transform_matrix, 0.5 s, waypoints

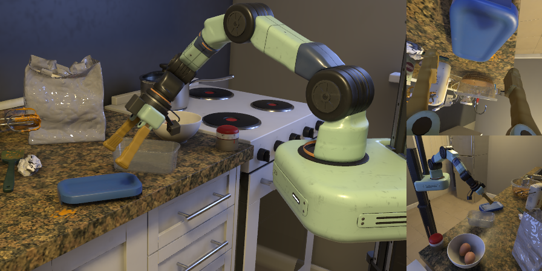R 418 -266 92, 62 15 -77, -23 97 0, 100. Camera 419 783 459, -16 -94 -30, -99 16 3
matrix: -0.751 -0.228 0.620 0.418 -0.173 0.974 0.148 -0.266 -0.637 0.004 -0.771 0.092; gripper: 0.100

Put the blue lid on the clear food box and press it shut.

matrix: -0.750 -0.219 0.624 0.422 -0.161 0.976 0.149 -0.265 -0.642 0.011 -0.767 0.083
